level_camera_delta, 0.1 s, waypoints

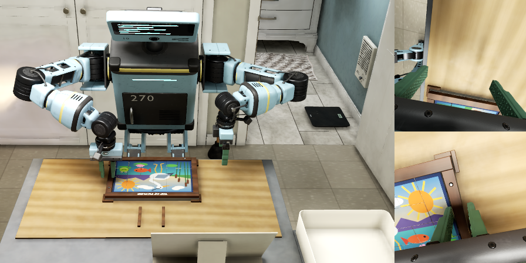R -278 1111 1443, 0 100 0, -100 0 -5, 26. L 140 1071 1542, 0 100 1, 4 1 -100, 110. Base. Camera 1173, 2 54 84, 100 -4 0

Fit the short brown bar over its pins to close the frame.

R464483498500500500540 L500500500499500501500 B500500500
